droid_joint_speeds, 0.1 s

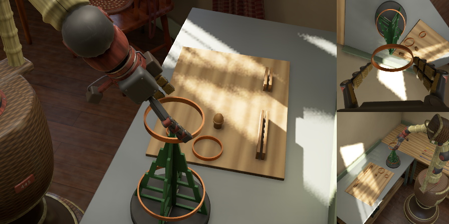R joints -7 -8 29 103 41 41 -80, 565 189 324, 29 47 -83, -86 52 0, 123. Torso joints 170. Camera 969 -324 963, -46 55 -70, 76 65 1

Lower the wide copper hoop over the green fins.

[0.04, -0.01, 0.02, 0.00, 0.07, 0.01, -0.05, 0.14, 0.000]
